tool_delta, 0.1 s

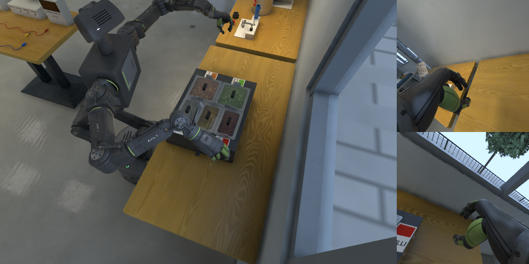R 72 813 422, 25 97 -3, 83 -23 -50, 50, tips 15 15 124, 23 79 125, 6 79 125, -10 40 66, -21 39 60. L 157 805 1228, 27 96 -4, -91 25 -32, 24, tips 15 -27 124, 24 -67 125, 6 -67 125, -10 -41 66, -21 -39 60. Base. Camera 1065, -1 84 54, 100 1 0

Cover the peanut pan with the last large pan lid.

done
